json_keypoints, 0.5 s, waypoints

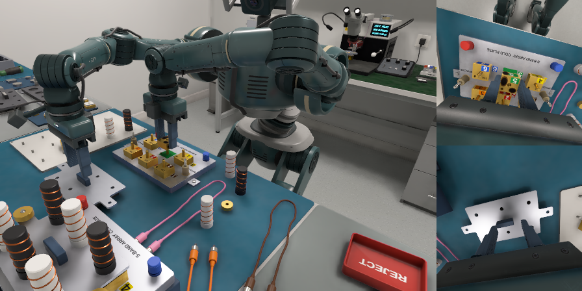R 597 -79 62, 0 0 -100, -1 -100 0, 50. L 383 -36 57, 0 0 -100, -1 100 0, 35. Base. Camera 823 506 430, -67 -56 -49, -65 76 3
{"right": {"points": [596.2, -78.8, 181.8, 596.8, -43.8, 61.8, 596.3, -114.0, 61.8]}, "left": {"points": [382.8, -35.6, 176.7, 383.0, -8.3, 56.7, 383.4, -63.2, 56.7]}, "base": [0.0, 0.0, 0.000]}

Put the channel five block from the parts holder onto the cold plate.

{"right": {"points": [567.7, -176.0, 184.4, 572.0, -142.1, 64.1, 563.4, -211.9, 64.7]}, "left": {"points": [381.7, 31.6, 225.5, 381.0, 41.7, 105.5, 382.2, 21.7, 105.5]}}
